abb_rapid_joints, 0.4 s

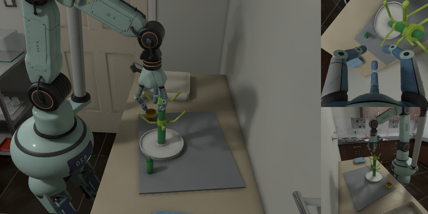R joints -18 -3 115 -2 61 -28, 350 111 295, 0 1 -100, 69 72 1, 43, tips 0 -30 147, 25 15 146, -25 15 146. Torso joints 284. Base. Camera 725 -581 818, -37 74 -56, 89 45 0
MoveAbsJ [-17.7,-2.6,114.6,-1.8,60.7,-27.9], vmax, fine, tool0;
g_MoveTo 43.1;
Set_thumb [0.0,-29.7,146.6];
Set_index [25.4,14.7,146.3];
Set_middle [-25.5,15.0,146.5];
Set_torso [284.2];
Set_base [0.0,0.0,0.0];

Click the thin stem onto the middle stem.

MoveAbsJ [-11.5,3.5,121.7,-1.1,47.9,-34.0], vmax, fine, tool0;
g_MoveTo 43.5;
Set_thumb [0.0,-29.9,146.1];
Set_index [25.0,14.1,145.9];
Set_middle [-24.9,14.5,146.0];
Set_base [0.0,0.1,0.0];
